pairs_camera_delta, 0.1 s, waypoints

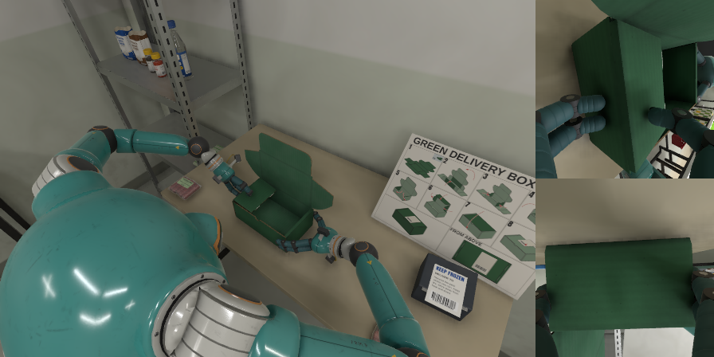R 90 161 896, -67 -16 73, -67 55 -49, 126, tips 0 -85 139, 12 72 147, -12 74 145. L -69 61 982, 68 70 21, 37 -8 -92, 42, tips 0 32 130, 12 -27 131, -12 -27 131. Base. Camera 1573, -7 -71 -70

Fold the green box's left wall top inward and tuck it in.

R: position x=+1 y=+0 z=+1 rotation rx=-0.2 ry=+0.5 rz=-0.3 thumb thumb_x=+0 thumb_y=+24 thumb_z=+9 index index_x=+0 index_y=-26 index_z=+6 middle middle_x=+0 middle_y=-15 middle_z=+5 | L: position x=+6 y=+7 z=+14 rotation rx=+11.0 ry=-8.9 rz=+2.5 grip=-3 thumb thumb_x=+0 thumb_y=-3 thumb_z=-1 index index_x=+0 index_y=+1 index_z=+0 middle middle_x=+0 middle_y=+1 middle_z=+0 | base forward=+0 left=-1 turn_left=+0.0
